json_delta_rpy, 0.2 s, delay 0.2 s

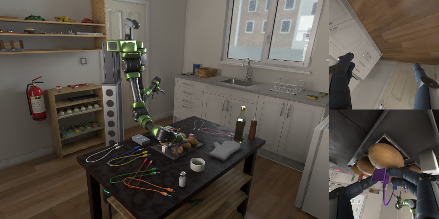R 445 -502 827, 16 69 -71, -97 0 -22, 19, tips 0 -19 128, 12 15 129, -12 20 131. L 251 655 872, 29 59 -76, -89 -12 -44, 126, tips 0 75 145, 12 -74 147, -12 -74 147. Base. Camera 357 -1880 1549, -1 95 -32, 100 2 2

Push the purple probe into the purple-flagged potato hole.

{"right": {"position": {"x": -3.8, "y": -9.8, "z": 12.5}, "grip": 0.28, "thumb": {"thumb_x": 0.0, "thumb_y": -1.3, "thumb_z": 0.2}, "index": {"index_x": 0.0, "index_y": 3.8, "index_z": -0.2}, "middle": {"middle_x": 0.0, "middle_y": 1.6, "middle_z": 0.0}}}
